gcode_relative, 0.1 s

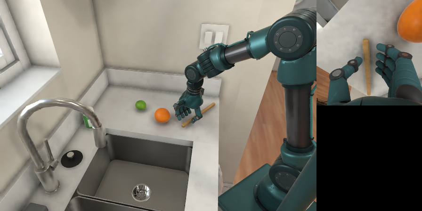R 459 99 948, 7 1 -100, 98 17 7, 32, tips 0 -26 144, 35 24 146, 12 24 146, -12 24 146, -35 24 146. Camera -124 633 1643, 66 -42 -63, -54 -84 -1

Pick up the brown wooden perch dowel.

G91 G1 X0.2 Y0.0 Z-5.1 A0.0 B0.0 C0.0 S32.1
